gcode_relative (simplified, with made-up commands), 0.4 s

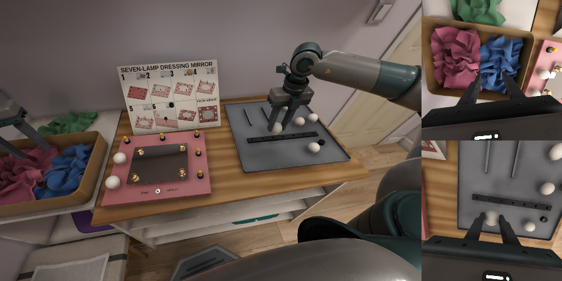R 476 -420 123, 0 0 -100, -20 -98 0, 43. L 612 411 156, 0 0 -100, 12 -99 0, 60. Base. Head -19 49. Camera 129 -26 572, 62 -21 -76, -33 -95 0

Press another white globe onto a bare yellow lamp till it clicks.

T1 G91 G1 X30.8 Y88.0 Z0.0 A0.0 B0.0 C0.0 S32.6
